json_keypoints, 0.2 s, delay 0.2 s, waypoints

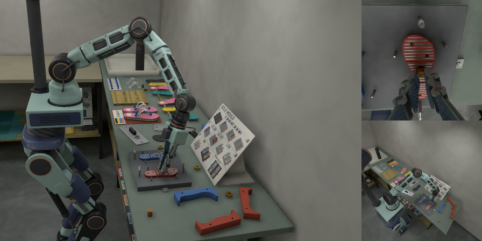R 407 -299 797, -27 -7 -96, 26 -97 0, 12. Base. Camera 96 -1467 1559, 27 87 -41, 96 -27 8
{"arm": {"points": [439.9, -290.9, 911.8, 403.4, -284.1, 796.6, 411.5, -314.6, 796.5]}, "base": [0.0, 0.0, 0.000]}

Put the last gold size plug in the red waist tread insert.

{"arm": {"points": [440.1, -290.0, 909.8, 405.2, -288.4, 794.6, 410.5, -308.6, 794.6]}, "base": [0.0, -0.2, 0.000]}
